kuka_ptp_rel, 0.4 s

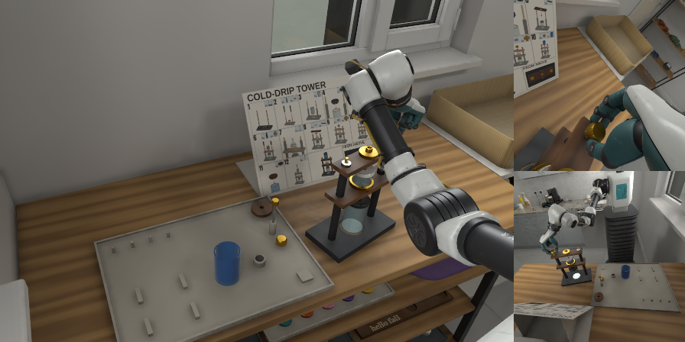R joints 56 19 61 -21 -99 57, 583 -497 274, 1 1 -100, 22 -98 -1, 21, tips 15 29 124, 24 64 125, 6 64 125, -10 43 56, -22 41 51. Torso joints 372. Base. Camera 11 274 825, 66 -45 -60, -54 -84 4

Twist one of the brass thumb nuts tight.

PTP_REL {A1 10.12, A2 -2.40, A3 -20.38, A4 -7.28, A5 -2.89, A6 21.29}
GRIP(5.9)
SET_thumb({thumb_x -0.4, thumb_y -4.7, thumb_z 1.8})
SET_index({index_x 0.1, index_y 3.1, index_z 1.5})
SET_middle({middle_x 0.3, middle_y 3.7, middle_z 1.5})
